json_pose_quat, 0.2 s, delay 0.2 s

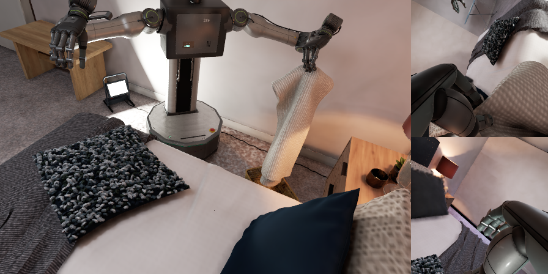R 671 -615 1095, 44 -14 -89, 82 -35 46, 81, tips 18 6 148, 25 105 149, 5 105 149, -14 106 145, -32 105 130. L 622 421 976, 46 -8 -89, -15 97 -17, 9, tips 23 -37 149, 24 -64 150, 6 -62 151, -14 -54 143, -33 -106 130. Camera 1625 -522 1572, -69 30 -66, 32 94 10
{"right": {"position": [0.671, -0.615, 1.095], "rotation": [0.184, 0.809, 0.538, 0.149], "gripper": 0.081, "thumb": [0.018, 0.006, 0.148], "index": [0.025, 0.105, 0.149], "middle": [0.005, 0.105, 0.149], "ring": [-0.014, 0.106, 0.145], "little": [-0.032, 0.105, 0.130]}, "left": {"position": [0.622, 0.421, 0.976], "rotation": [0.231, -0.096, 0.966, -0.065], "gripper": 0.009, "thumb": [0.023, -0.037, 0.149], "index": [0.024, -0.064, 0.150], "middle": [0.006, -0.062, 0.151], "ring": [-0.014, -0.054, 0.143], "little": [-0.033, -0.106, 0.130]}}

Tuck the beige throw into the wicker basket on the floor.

{"right": {"rotation": [0.184, 0.809, 0.538, 0.150], "middle": [0.004, 0.106, 0.149], "ring": [-0.015, 0.106, 0.145], "little": [-0.032, 0.107, 0.130]}, "left": {"position": [0.615, 0.415, 0.973], "rotation": [0.227, -0.115, 0.965, -0.067], "gripper": 0.000, "thumb": [0.022, -0.071, 0.135], "index": [0.023, -0.044, 0.141], "middle": [0.006, -0.050, 0.145], "little": [-0.032, -0.106, 0.130]}}
